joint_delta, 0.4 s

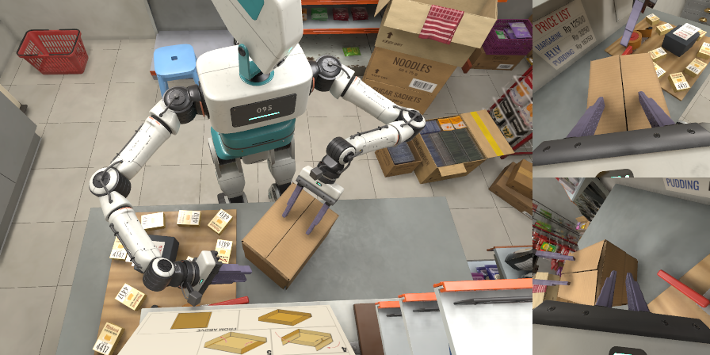R joints 78 53 -76 77 127 -69 -4, 557 -182 188, 10 76 -65, 37 -63 -68, 22. L joints 77 42 -69 124 71 -68 26, 458 17 215, 39 -54 -75, -82 -58 -1, 78. Torso joints 354. Base. Camera 733 -180 1124, -44 14 -89, 29 96 1

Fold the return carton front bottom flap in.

R474508510489448494240500 L493497490493498500496501 B500500500
